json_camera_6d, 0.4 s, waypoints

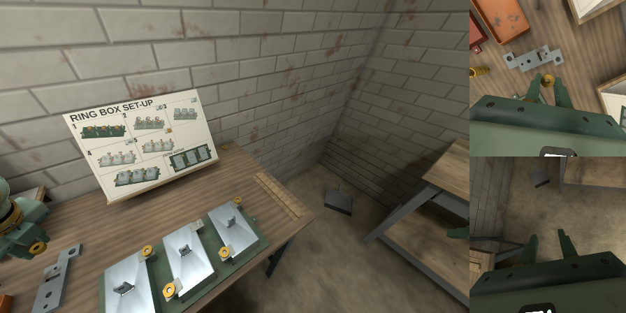R 556 199 381, 29 39 87, 81 39 -44, 40. L -466 210 373, -25 72 65, 12 -64 76, 26. Base. Camera 571, 0 -76 -65
{"right": {"position": [0.556, 0.199, 0.381], "rotation": [0.516, -0.833, 0.201, 0.807, 0.393, -0.441], "gripper": 0.040}, "left": {"position": [-0.466, 0.210, 0.373], "rotation": [-0.960, -0.270, -0.076, 0.121, -0.643, 0.756], "gripper": 0.026}, "base": [0.000, 0.000, 0.000]}

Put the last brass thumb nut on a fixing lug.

{"right": {"position": [0.556, 0.199, 0.381], "rotation": [0.516, -0.833, 0.201, 0.807, 0.393, -0.441], "gripper": 0.040}, "left": {"position": [-0.466, 0.209, 0.373], "rotation": [-0.960, -0.270, -0.076, 0.121, -0.644, 0.755], "gripper": 0.000}, "base": [0.000, -0.003, 0.036]}
